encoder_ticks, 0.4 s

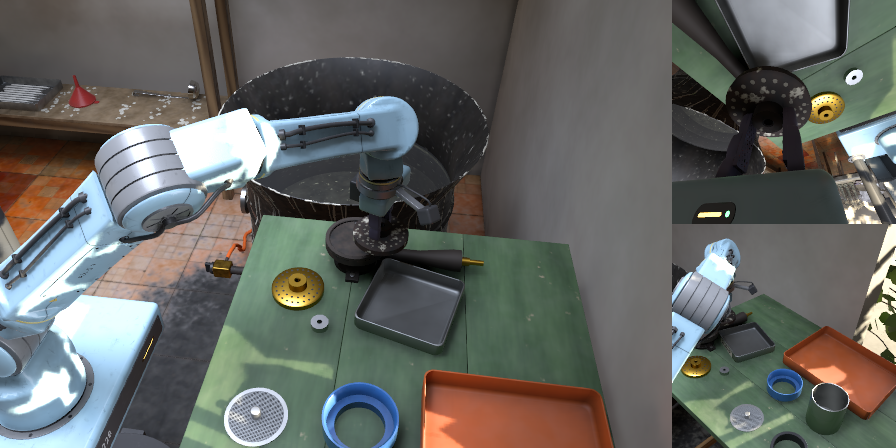R joints 2 41 47 75 -57 90 -141, 590 232 134, 0 0 -100, -36 -93 1, 31. Torso joints 476. Camera 613 -446 759, -10 73 -67, 99 13 0
2068,2518,2578,2907,1405,3076,446,31,476

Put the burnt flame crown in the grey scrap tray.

2108,2585,2545,2850,1388,3054,370,0,477
